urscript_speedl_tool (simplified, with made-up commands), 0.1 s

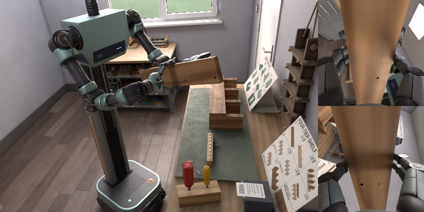R 27 459 1043, 77 1 64, -21 -94 27, 93, tips 0 -58 145, 12 52 146, -12 52 146. L 14 477 1084, -77 0 -63, -22 -94 27, 93, tips 0 56 146, 12 -54 147, -12 -54 147. Base. Camera 1784, -5 51 86, 100 10 0

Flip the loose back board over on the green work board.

right: speedl(in_tool([0.001, 0.000, 0.009, 0.00, 0.00, 0.00]), a=5)
right: rq_move(97)
right: set_thumb([0.000, 0.000, 0.000])
right: set_index([0.000, 0.000, 0.000])
right: set_middle([0.000, 0.000, 0.000])
left: speedl(in_tool([-0.001, 0.000, -0.009, 0.00, 0.00, 0.00]), a=5)
left: rq_move(97)
left: set_thumb([0.000, 0.000, 0.000])
left: set_index([0.000, 0.000, 0.000])
left: set_middle([0.000, 0.000, 0.000])
set_base([0.000, 0.007, 0.01])
